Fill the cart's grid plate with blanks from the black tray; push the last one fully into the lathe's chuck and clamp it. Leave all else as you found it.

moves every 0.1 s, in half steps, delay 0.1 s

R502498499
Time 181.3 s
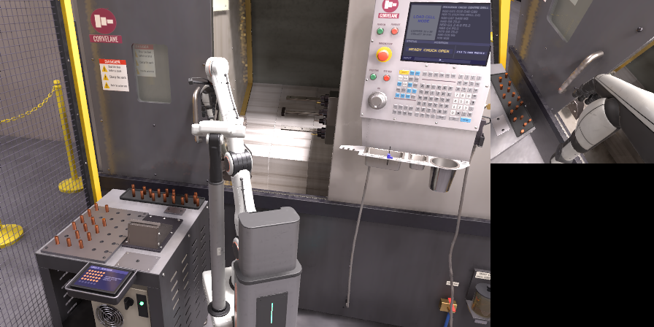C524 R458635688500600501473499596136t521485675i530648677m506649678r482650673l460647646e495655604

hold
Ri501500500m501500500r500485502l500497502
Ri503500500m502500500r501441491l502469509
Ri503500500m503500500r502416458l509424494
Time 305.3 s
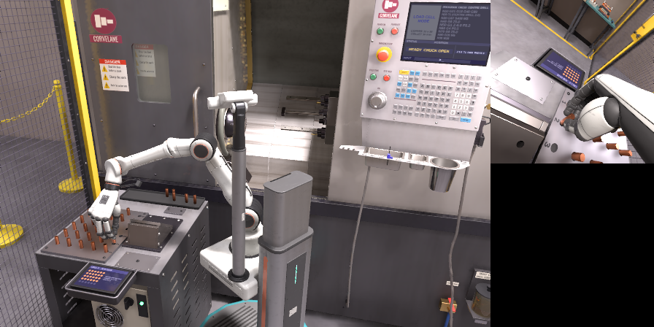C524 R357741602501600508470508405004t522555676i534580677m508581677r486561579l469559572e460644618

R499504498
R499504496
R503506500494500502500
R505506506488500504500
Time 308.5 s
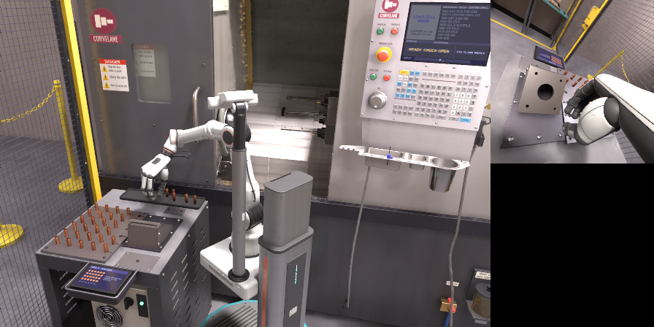C524 R396722658492599494432490427018t521547676i534586678m509586678r486557594l470555585e493633623

R576520578502518496500
R578520577502518496500
R574520575502518499500
R575520576502518499500
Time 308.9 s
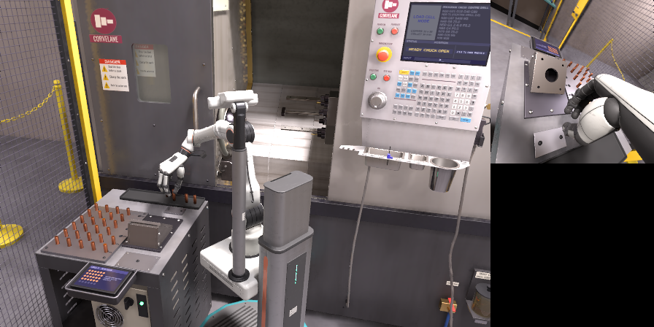C524 R412726675491599494422490438018t521547676i534586678m509586678r486557594l470555585e497632624

R576520578502518496500
R575520576502518496500
R566518568503516498500
R559516558502514499500
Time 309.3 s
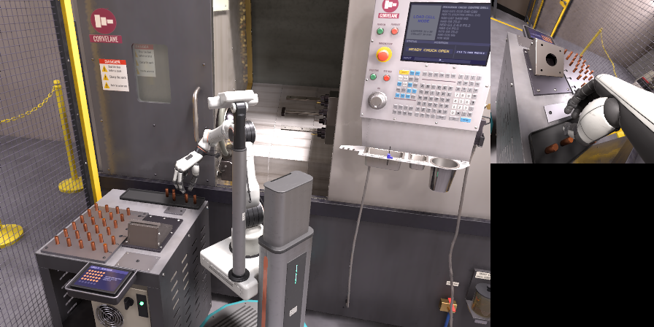C524 R428730691490599496415490449018t521547676i534586678m509586678r486557594l470555585e499633627

R540514540500508497500
R524512525502506496500
R511508512
R504502502502500499500
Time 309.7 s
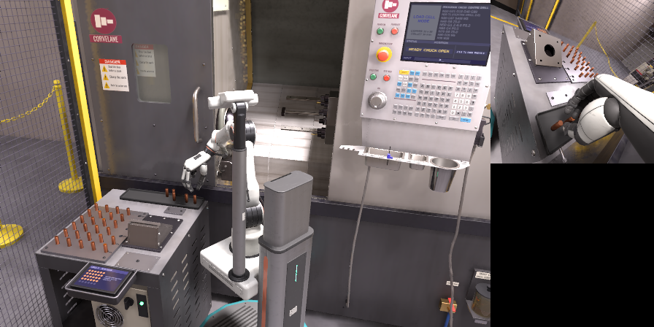C524 R435733699491600497411490455018t521547676i534586678m509586678r486557594l470555585e499633631

hold
hold
hold
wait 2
R500500500
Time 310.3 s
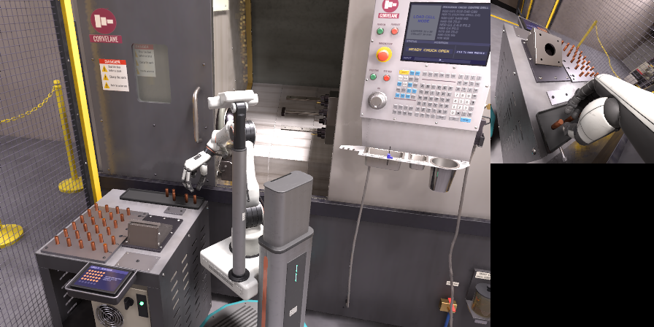C524 R435733700491600497411491454018t521547676i534586678m509586678r486557594l470555585e499633631

hold
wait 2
R504510495
R504522492
R504534492
